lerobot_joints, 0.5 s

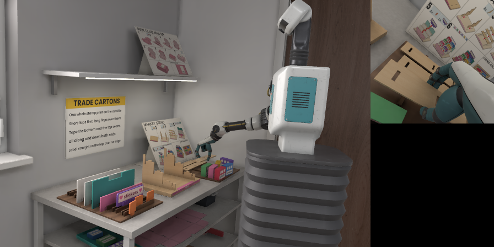R joints -4 60 67 63 -38 -2, 375 -674 86, 0 0 -100, 95 -32 0, 41, tips 15 15 124, 24 71 125, 6 72 125, -10 42 56, -22 42 51. Torso joints 451. Base. Camera 180 1282 575, 16 -98 -15, -98 -17 6
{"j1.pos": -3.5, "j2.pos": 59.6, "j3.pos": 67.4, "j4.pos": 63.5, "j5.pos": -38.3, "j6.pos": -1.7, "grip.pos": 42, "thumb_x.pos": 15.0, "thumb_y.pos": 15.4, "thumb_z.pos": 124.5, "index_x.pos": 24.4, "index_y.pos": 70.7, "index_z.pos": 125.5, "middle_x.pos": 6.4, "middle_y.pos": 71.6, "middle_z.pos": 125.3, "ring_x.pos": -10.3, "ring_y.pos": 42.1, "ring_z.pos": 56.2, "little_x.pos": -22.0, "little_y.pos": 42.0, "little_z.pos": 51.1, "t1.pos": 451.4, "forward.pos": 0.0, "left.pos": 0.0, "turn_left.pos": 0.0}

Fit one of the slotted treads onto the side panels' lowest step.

{"j1.pos": -15.5, "j2.pos": 64.0, "j3.pos": 94.1, "j4.pos": 42.2, "j5.pos": -43.9, "j6.pos": 33.8, "grip.pos": 27, "thumb_x.pos": 17.1, "thumb_y.pos": 37.2, "thumb_z.pos": 120.5, "index_x.pos": 23.0, "index_y.pos": 58.8, "index_z.pos": 122.6, "middle_x.pos": 5.5, "middle_y.pos": 62.8, "middle_z.pos": 121.9, "ring_x.pos": -10.5, "ring_y.pos": 42.4, "ring_z.pos": 56.1, "little_x.pos": -21.6, "little_y.pos": 42.0, "little_z.pos": 50.9, "t1.pos": 451.4, "forward.pos": 0.1, "left.pos": 0.0, "turn_left.pos": 0.0}
